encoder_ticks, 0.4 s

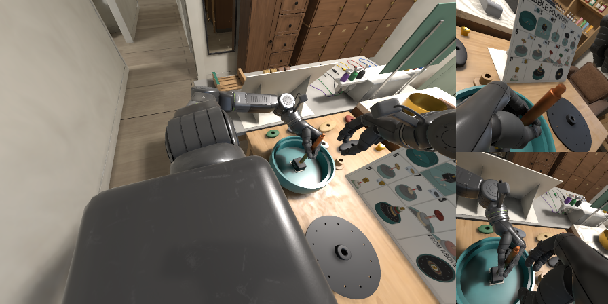R joints 95 -2 -86 86 -100 58 -141, 384 225 269, -13 9 -99, 56 83 0, 32, tips 15 23 124, 24 70 125, 6 71 125, -10 40 66, -22 39 59. L joints 7 64 -18 93 132 -58 -3, 383 275 137, -31 -87 -37, -95 28 14, 0, tips 13 -40 125, 18 -50 125, 6 -45 63, -10 -43 56, -22 -42 51. Torso joints 386. Base. Head 75 56. Camera 10 72 606, 14 53 -83, 96 -26 0
3129,2026,1068,3031,907,2713,449,32,15,23,124,24,70,125,6,71,125,-10,40,66,-22,39,59,2127,2777,1844,3106,3548,1384,2018,0,13,-40,125,18,-50,125,6,-45,63,-10,-43,56,-22,-42,51,386,0,0,2048,2899,2689

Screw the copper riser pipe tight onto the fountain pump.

3149,1941,1047,2925,940,2694,406,36,15,21,125,24,72,125,6,72,125,-10,40,67,-21,39,60,2128,2761,1841,3082,3581,1368,2004,0,16,-56,120,19,-35,119,6,-45,63,-10,-43,56,-22,-42,51,385,0,0,2048,2899,2689
